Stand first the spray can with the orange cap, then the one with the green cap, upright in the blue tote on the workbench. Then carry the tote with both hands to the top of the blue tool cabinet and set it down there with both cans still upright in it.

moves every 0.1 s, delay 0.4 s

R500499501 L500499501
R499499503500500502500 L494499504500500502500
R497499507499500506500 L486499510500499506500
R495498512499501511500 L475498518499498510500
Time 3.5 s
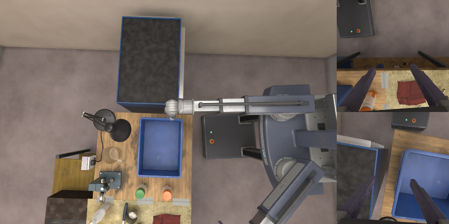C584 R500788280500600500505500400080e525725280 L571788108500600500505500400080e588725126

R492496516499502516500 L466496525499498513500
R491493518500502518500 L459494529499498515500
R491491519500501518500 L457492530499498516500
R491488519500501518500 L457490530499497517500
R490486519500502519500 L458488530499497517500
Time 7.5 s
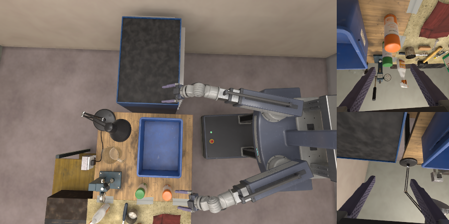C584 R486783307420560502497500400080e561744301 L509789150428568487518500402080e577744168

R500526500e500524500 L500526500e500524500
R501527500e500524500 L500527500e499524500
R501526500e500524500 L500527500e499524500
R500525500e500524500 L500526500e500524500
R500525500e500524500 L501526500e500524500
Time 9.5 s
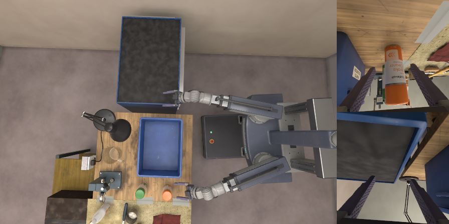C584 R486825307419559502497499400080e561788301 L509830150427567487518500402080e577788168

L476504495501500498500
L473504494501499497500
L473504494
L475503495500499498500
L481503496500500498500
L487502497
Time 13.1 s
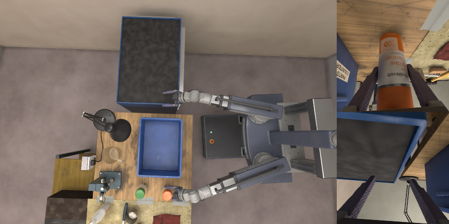C584 R486824307419559502497500400080e561788301 L492832147432572487519500402062e558788164

R501469500e503476500 L501468500e504476501
R501470500e502476500 L501469500e503476501
R500472500e501477500 L500471500e501477501
R500473500e500477500 L500472501e501477501
R500471500e501476500 L501470501e501476501
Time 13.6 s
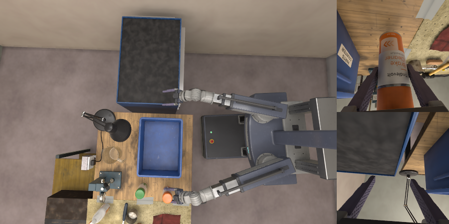C584 R486812307418558502497500400080e562777301 L492820147430571487519500402062e558777164

R501472501e501476500 L501470500e502476501
R501473501e500476500 L501471500e501476500
R501473500e500476500 L500472500501500498500e500476500
R500473500e500476500 L501472500e501476501
R500471500e501476500 L501471500e501476501
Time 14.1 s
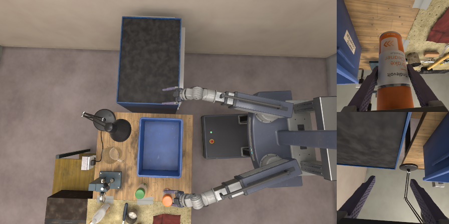C584 R486799307418557502497500400080e562764301 L492807147430570487519500402062e559764164

R500472500e500476500 L501472500e501476501
R501473500e501476500 L500472501e500476501
R501475500e499476500 L500474500e499476501
R501479501e498477500 L501479500e498477500
R500486501e498484500 L501485500e498484500
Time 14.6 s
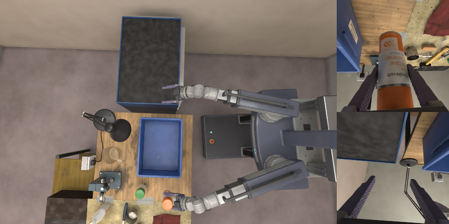C584 R486786307418557502497500400080e562752301 L492795147430570487519500402062e559752164

R500493500
hold
hold
hold
L499498510500496500500
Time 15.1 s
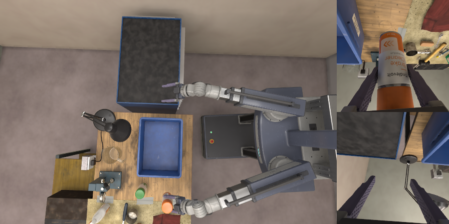C584 R486777307419559502497500400080e561740301 L492785147432572487519500402062e558740163

L496498520500492500500
L493498532500487500500
L492498539500484500500
L492499544500482500500
L492499544501482500500
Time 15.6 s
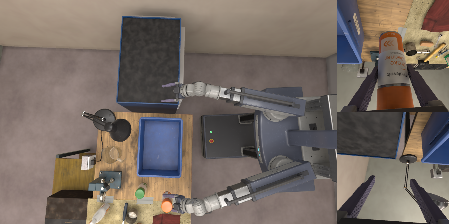C584 R486777307419559502497500400080e561740301 L491785149432572485522500402062e558740165

L491499543501481500500
L491499542501481500500
L492499543500482500500
L493499543500482500500
L493499543501482500500
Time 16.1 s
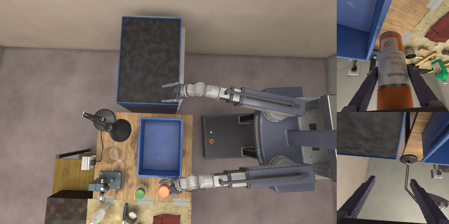C584 R486777307419559502497500400080e561740301 L487785169439572466549500413062e551740189

L492499543501482500500
L493499538501484500500
L495498530500487500500
L498499520500491500500
L499499513500494500500
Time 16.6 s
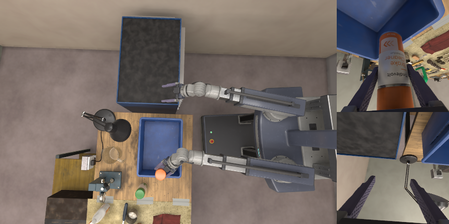C584 R486777307419559502497500400080e561740301 L483785191453572449574500433062e538740216

L500499506
hold
hold
hold
hold
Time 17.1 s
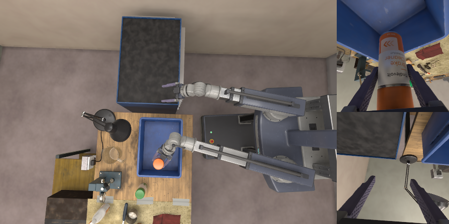C584 R486777307419559502497499400080e561740301 L480785203463572441585500447062e528740233

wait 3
R501500500 L500500499
R501504500e500505500 L500504499e499505500
R501510500e500511500 L501510499e499511500
R500516499e500518500 L501516500e500518500
R500522499e499521500 L501522500e499521500
R501527500e498524500 L501527500e498524499
R501530500e497524500 L501530500e498524497
